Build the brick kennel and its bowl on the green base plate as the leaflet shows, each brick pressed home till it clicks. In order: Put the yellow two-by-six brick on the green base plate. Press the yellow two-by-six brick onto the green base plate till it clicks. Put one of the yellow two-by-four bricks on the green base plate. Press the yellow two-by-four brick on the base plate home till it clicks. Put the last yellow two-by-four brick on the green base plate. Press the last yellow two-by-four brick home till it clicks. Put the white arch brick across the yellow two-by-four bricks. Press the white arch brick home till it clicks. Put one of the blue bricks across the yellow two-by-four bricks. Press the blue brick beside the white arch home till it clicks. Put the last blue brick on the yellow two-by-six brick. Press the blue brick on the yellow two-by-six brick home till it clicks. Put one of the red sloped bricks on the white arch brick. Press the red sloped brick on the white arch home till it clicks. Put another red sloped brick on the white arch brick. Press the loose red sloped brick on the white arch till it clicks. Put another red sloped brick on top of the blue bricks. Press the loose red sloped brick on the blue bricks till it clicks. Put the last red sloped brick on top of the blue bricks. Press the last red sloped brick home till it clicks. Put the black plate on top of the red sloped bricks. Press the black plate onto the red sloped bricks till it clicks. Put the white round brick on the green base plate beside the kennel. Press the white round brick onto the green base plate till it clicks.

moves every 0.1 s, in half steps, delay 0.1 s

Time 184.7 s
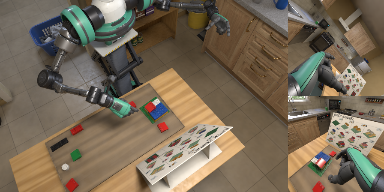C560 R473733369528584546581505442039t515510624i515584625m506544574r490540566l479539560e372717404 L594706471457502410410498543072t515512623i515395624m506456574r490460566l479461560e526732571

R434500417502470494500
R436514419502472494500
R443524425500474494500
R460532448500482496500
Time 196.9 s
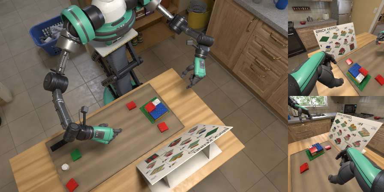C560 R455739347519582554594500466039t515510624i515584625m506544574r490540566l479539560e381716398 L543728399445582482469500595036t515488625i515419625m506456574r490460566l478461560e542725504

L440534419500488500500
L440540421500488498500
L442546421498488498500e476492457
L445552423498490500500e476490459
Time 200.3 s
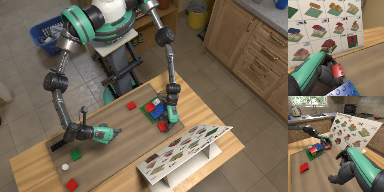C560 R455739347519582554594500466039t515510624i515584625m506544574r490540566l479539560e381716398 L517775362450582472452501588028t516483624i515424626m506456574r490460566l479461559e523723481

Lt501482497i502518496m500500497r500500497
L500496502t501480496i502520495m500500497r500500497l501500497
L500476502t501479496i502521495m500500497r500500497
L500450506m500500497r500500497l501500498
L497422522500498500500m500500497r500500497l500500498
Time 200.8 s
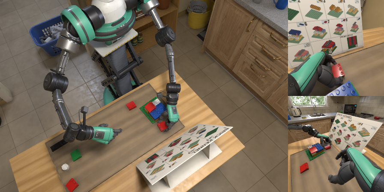C560 R455739347519582554594500466039t515510624i515584625m506544574r490540566l479539560e381716398 L516770362450582472452501587027t515483624i515426625m506456570r490460562l479461556e525723482

L492410544500494500500i503520496m500500497r500500497l500500498
L487418569500492500500
L484436589500490502500m500500497r500499497l500499498
L481462603502488502500e544526588
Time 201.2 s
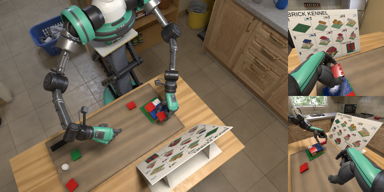C560 R455739347519582554594500466039t515510624i515584625m506544574r490540566l479539560e381716398 L514754375452582469447501584027t515483624i516426625m506456567r490460559l479460554e535726495

L479484607502488502500m500500497r500499498l500499498
L482516595502490502500
L485540575502492502500m500499498r500499499l500499498
L490548544
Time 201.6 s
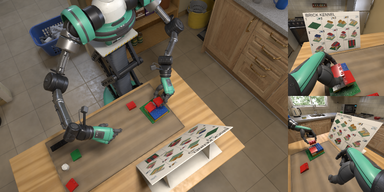C560 R455739347519582554594500466039t515510624i515584625m506544574r490540566l479539560e381716398 L511755394454582465440500580027t515483624i516426625m506456564r490459557l478459552e539732512

L495540516
L500524500500500500500t502479496r499499499
hold
hold
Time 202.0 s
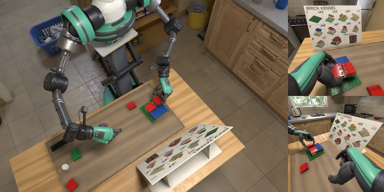C560 R455739347519582554594500466039t515510624i515584625m506544574r490540566l479539560e381716398 L510761396454582465439500579027t515483624i516426625m506455563r490458556l478459551e538734515

L500498502
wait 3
L494502496502498500500
L490504492502496500500
L492506492500496500500
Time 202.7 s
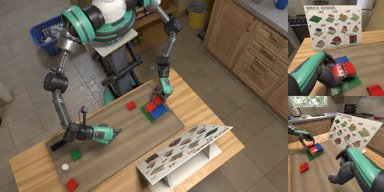C560 R455739347519582554594500466039t515510624i515584625m506544574r490540566l479539560e381716398 L509761395455582465439499579027t515483624i516426625m506455563r490458556l478459551e537735513

L498506496
L500506500
L500506502
hold
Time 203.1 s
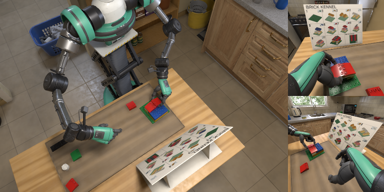C560 R455739347519582554594500466039t515510624i515584625m506544574r490540566l479539560e381716398 L509762395455582465438499578027t515483624i516426625m506455563r490458556l478459551e536735513

L500502500
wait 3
L500500500t501489498i500510498
L500498502t499500500i500500501
Lt500501500i500499500
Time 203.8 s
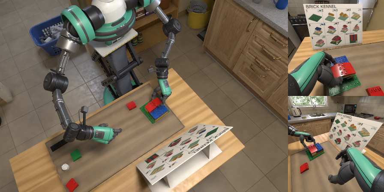C560 R455739347519582554594500466039t515510624i515584625m506544574r490540566l479539560e381716398 L509762395455582465438500578029t515483624i515424626m506455563r490458556l478459551e536735513

L500498500t500502500i500499500
L500498500t500502500i500499499
L500494500t500503500i500498500
L500478500t500506500i500493500m500501504r500500503l500501503
L498464504t500504500i500494500m500502507r500501504
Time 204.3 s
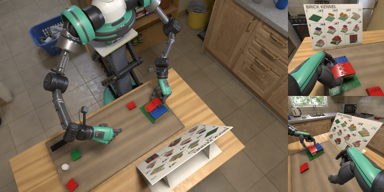C560 R455739347519582554594500466039t515510624i515584625m506544574r490540566l479539560e381716398 L509761395455582465437499578034t515487624i515421626m506455564r490458557l478459551e536735513

L493472516504500502500m500502508r501503504l501502506
L487490531508500506500m500500506r500501505l500501504e509494512
L482502539510500508500m500499504l500500503e509496520
L482504539510500508500r500500504l500500502
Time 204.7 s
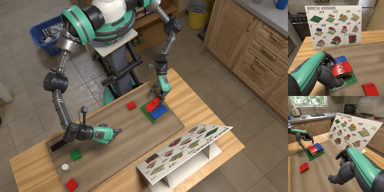C560 R455739347519582554594500466039t515510624i515584625m506544574r490540566l479539560e381716398 L507758400452582468437494578038t515490624i515417625m506457572r490459563l478460557e538734516

L489504526m500500502r500500502
L496508510r500500502l501500502
L500518500
L500528498r500500501l501500501
